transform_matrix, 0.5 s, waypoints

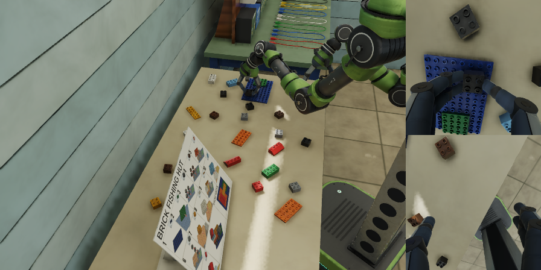R 400 -100 864, 0 0 -100, -49 -87 0, 126, tips 0 -73 146, 12 72 147, -12 72 147. L 648 79 778, -5 -3 -100, 86 52 -5, 26, tips 0 21 144, 12 -22 146, -12 -22 146. Base. Camera -234 1116 1724, 57 -47 -67, -66 -75 -4
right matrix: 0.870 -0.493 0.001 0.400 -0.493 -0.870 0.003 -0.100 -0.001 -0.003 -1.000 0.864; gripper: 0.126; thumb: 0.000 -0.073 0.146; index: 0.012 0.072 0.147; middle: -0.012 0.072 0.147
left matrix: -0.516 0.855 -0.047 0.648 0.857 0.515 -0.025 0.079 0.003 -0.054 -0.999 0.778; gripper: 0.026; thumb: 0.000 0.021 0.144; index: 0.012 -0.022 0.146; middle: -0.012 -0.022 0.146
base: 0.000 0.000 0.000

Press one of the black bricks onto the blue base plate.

right gripper: 0.104; thumb: 0.000 -0.061 0.145; index: 0.012 0.059 0.146; middle: -0.012 0.059 0.146
left matrix: -0.501 0.865 -0.036 0.650 0.865 0.501 -0.024 0.080 -0.003 -0.043 -0.999 0.770; gripper: 0.011; thumb: 0.000 0.001 0.136; index: 0.012 -0.005 0.140; middle: -0.012 -0.005 0.140
